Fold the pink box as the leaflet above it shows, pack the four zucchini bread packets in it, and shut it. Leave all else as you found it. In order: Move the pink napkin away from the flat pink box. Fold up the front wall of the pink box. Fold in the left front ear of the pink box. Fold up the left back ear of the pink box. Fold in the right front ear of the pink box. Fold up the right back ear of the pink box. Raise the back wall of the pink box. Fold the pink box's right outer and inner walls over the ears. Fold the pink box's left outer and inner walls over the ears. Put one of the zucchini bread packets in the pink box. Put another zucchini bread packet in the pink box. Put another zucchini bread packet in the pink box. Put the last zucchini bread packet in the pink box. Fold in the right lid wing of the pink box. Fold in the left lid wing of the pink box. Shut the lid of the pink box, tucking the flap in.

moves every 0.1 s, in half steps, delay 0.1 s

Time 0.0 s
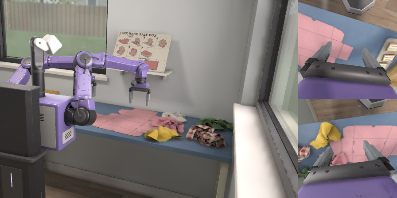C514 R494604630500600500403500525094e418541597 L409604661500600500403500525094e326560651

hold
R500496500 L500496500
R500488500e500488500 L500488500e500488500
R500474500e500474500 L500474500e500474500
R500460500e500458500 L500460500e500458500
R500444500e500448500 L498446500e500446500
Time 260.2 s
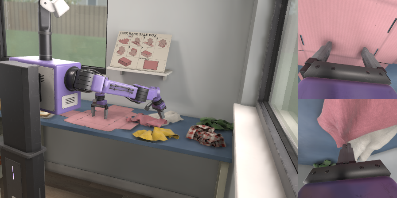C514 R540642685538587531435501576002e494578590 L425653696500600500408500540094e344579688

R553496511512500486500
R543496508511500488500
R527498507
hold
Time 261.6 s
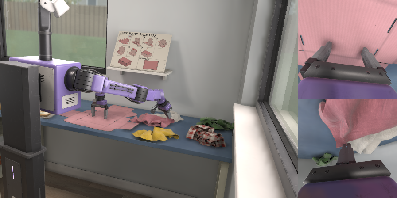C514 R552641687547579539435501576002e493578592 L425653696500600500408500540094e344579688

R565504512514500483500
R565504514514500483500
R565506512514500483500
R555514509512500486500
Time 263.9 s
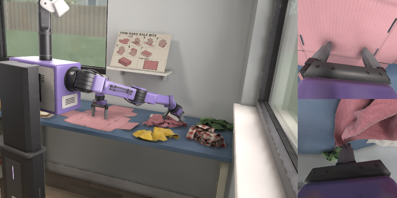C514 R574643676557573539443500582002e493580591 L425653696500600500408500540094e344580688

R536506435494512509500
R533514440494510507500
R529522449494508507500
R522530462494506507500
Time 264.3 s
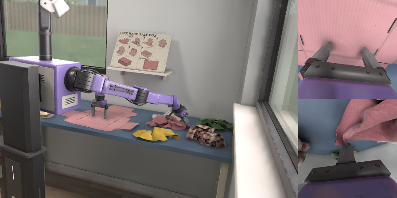C514 R579643666556576534448500585002e494579588 L425653696500600500408500540094e344580688

R514536477496504507521
R507532487497502505500
R505522495497500503521
R502512499
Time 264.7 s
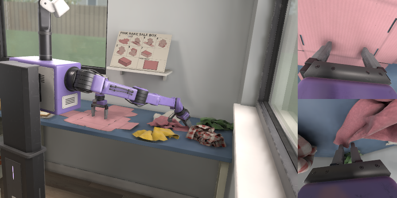C514 R582648662554578531450500586034e493581591 L425653696500600500408500540094e344580688

hold
R500500502
R498494501
R488474497499498504500
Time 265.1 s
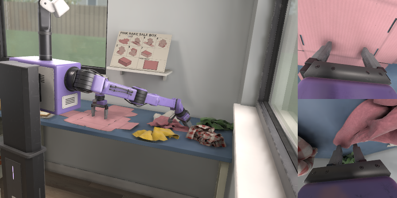C514 R582648662553579531449501586035e493581591 L425653696500600500408500540094e344580688

R479450493497498505504e530478437
R470426489496496509500
R461414491494494509506
R443420507493492511500
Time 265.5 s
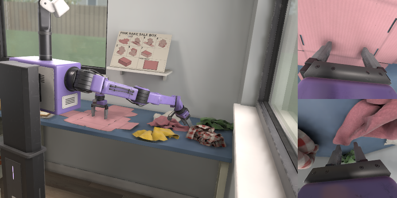C514 R579641660551581530448500586043e497577581 L425653696500600500408500540094e344580688

R421436530491490510503
R393460558491488512500e505486497
R375476583491486512504
R361488596490486514500
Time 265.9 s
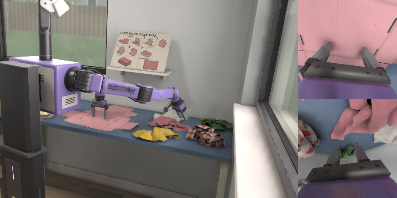C514 R567631664545584530444501583050e499573578 L425653696500600500408500540094e344579688

R358492603488486514504
R356494603488484514500e480500565
R355494605489484512506e474504572
R356496603491484512500
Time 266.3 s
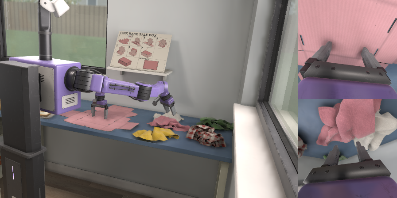C514 R546630679537588528438501578060e496573587 L425653696500600500408500540094e344579688

R360494602491484512500
R375494589491486512500
R398496574e465498568
R432498549494494507500
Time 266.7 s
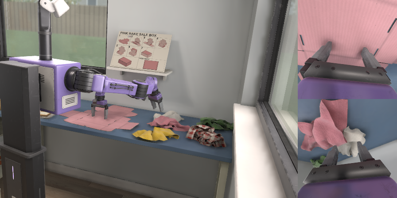C514 R525629694530592527432501573060e491572598 L425653696500600500408500540094e344579688

R464502528497496503500
R487502511
hold
hold
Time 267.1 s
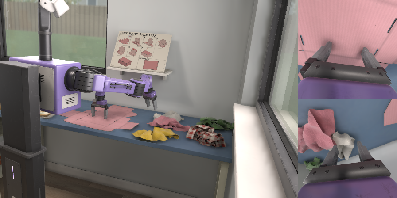C514 R519628698527593526430501572060e489573602 L425653696500600500408500540094e344579688

hold
R513518507502500499504
R525534514505500495510
R538558522508500494500
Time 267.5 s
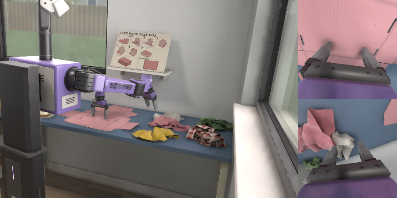C514 R520630698528592527430501572070e489573602 L425653696500600500408500540094e344579688

R545576525508500492500
R538584520
R525588514505500495500
R513580507503500497500e475536519
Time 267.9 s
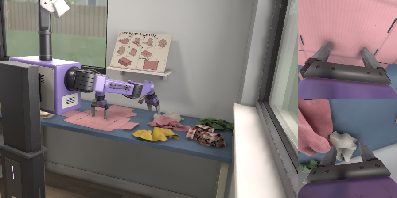C514 R525641701531590529430500572070e485577606 L425653696500600500408500540094e344579688

R507570504502500499496
R504554501500500498500
R502540500
R500526502
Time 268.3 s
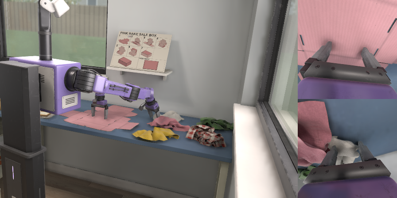C514 R526650702532590530430500572066e482581608 L425653696500600500408500540094e344579688

hold
hold
R501504502500500500490
R501504502500500500490
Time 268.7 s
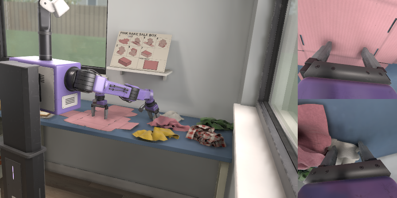C514 R526651702532590530430501572056e481582609 L425653696500600500408500540094e344580688

R501504502500500502497
hold
hold
hold
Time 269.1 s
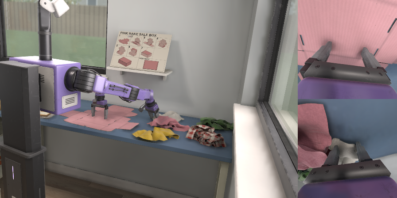C514 R526651701532590530430501572053e481582609 L425653696500600500408500540094e344580688

hold
R501504504500500500490
R499504504500500500490
R499504504500500500496
hold
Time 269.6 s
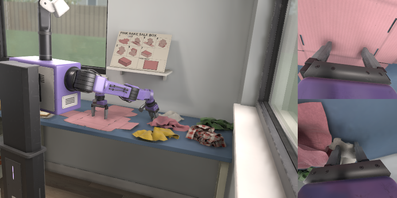C514 R526652702532590530430501572043e481582609 L425653696500600500408500540094e344580688

R501504502
hold
R501504502500500500490
R501504502500500500490
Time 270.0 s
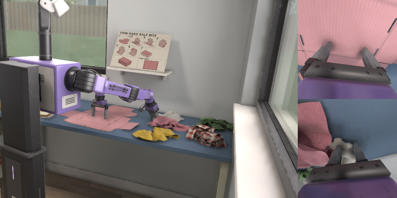C514 R526652702532590530430501572029e481582609 L425653696500600500408500540094e344580688

R501504502500500500496
hold
R500504502500500502490
R500504502500500502490
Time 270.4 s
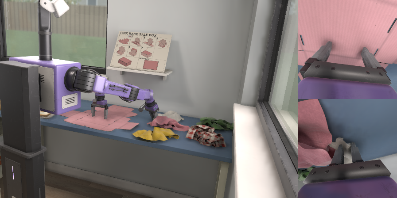C514 R526652702532590530430501572016e481582609 L425653696500600500408500540094e344580688

R500504502500500502497
hold
R501504502500500500493
R501504502500500500493
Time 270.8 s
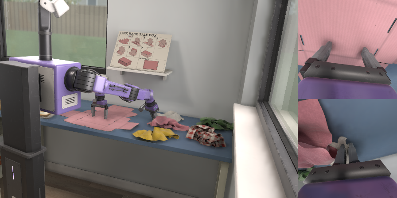C514 R526651702532590530430501572004e481582609 L425653696500600500408500540094e344580688

hold
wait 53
R507500504502500499500
R513494505505498497500
R525486506508498494500
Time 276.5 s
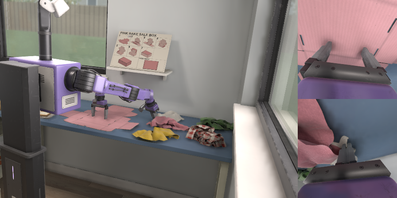C514 R527651702532589531430501571004e482582608 L425653696500600500408500540094e344580688

R535478507511496490495
R545476509514496485500
R553478511519496482500
R559484512522496479500
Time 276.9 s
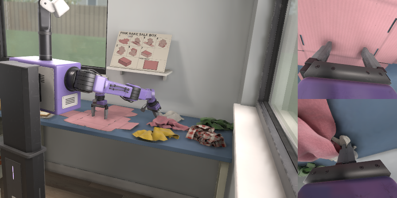C514 R532648703537585537429501570003e484581606 L425653696500600500408500540094e344580688

R563486513524496477500
R565488514524496477500
R567490514524496477500
R567490514524496477500
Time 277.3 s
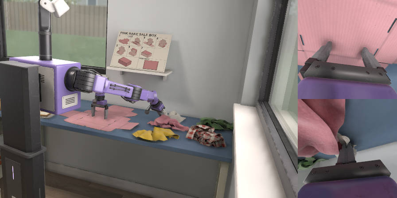C514 R542645704546575548427500569003e485581604 L425653696500600500408500540094e344580688

R565492514524496477500
R557498512519498480500
R549504510516498485521
R533508508
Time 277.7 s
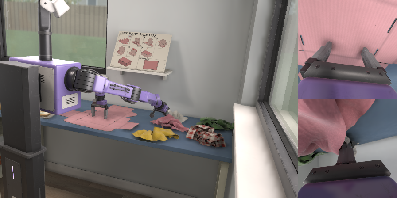C514 R551644706552564556427500568003e483582606 L425653696500600500408500540094e344580688

R521508505505500495537
hold
hold
R502502500
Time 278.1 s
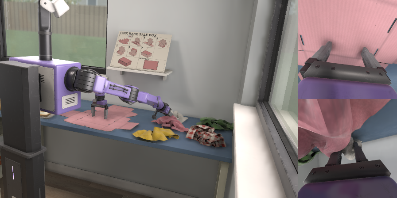C514 R553645706554562558427500568040e481584609 L425653696500600500408500540094e344579688

R498498500498500501504
R490480491495500503500e534490463
R480460483492502506504
R470436470489502510500
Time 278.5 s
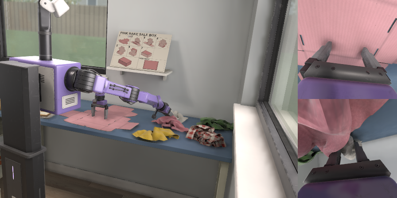C514 R552643705553563557427501568048e484582605 L425653696500600500408500540094e344579688

R460422461487502513504
R443428447481500518500
R424442432476498521500e552462414
R400464412469496527500e545468410
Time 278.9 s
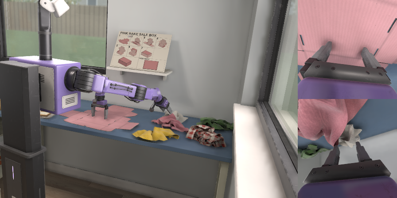C514 R545632698548571551427500568052e493576592 L425653696500600500408500540094e344579688

R381480397464494530505e538472412
R369492386461492534500e531472415
R362498380459490535500e525472424
R361500378456488537500e518474432
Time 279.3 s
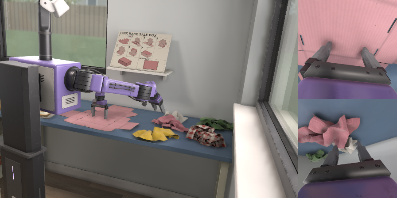C514 R527629682535585539425501566057e499572579 L425653696500600500408500540094e344579688

R361500378456488537503e514478435
R368504373459488533500
R379508370462488530500
R392512367467488527500
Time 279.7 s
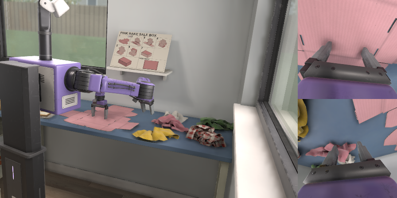C514 R507629664518596522421501561060e501568569 L425653696500600500408500540094e344579688

R405518366470488523500
R422518380474490521500
R437516402477492517500e498496442
R460510437
